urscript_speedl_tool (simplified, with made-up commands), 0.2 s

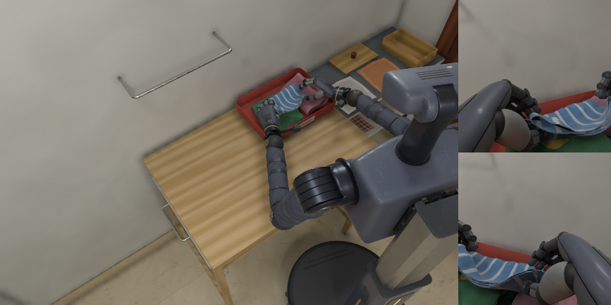R 227 1203 1160, -79 59 14, -40 -68 61, 23, tips 15 28 124, 21 66 125, 4 65 125, -13 66 122, -28 68 109. L 97 1206 1085, 22 57 79, 40 68 -61, 23, tips 15 -28 125, 21 -66 125, 4 -66 125, -13 -66 122, -27 -68 109. Base. Camera 2099, -7 81 58, 100 8 0

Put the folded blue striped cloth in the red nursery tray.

right: speedl(in_tool([0.000, 0.000, 0.000, 0.00, 0.00, 0.00]), a=5)
right: rq_move(194)
right: set_thumb([0.000, 0.000, 0.000])
right: set_index([0.000, 0.000, 0.000])
right: set_middle([0.000, 0.000, 0.000])
right: set_ring([0.000, 0.000, 0.000])
right: set_little([0.000, 0.000, 0.000])
left: speedl(in_tool([-0.001, -0.001, -0.007, 0.00, 0.00, 0.00]), a=5)
left: rq_move(195)
left: set_thumb([0.000, 0.000, 0.000])
left: set_index([0.000, 0.000, 0.000])
left: set_middle([0.000, 0.000, 0.000])
left: set_ring([0.000, 0.000, 0.000])
left: set_little([0.000, 0.000, 0.000])
set_base([0.000, 0.000, 0.00])
